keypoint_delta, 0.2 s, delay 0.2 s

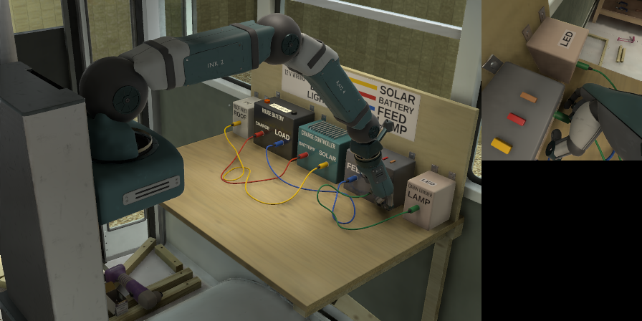R 351 766 1392, -3 72 69, 47 62 -63, 30, tips 16 16 107, 16 79 107, 7 44 69. Base. Camera 806, 0 44 90, 100 -1 0

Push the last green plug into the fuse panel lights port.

R499495495498498504503504498t501500500i500500500m499500505 B500500500
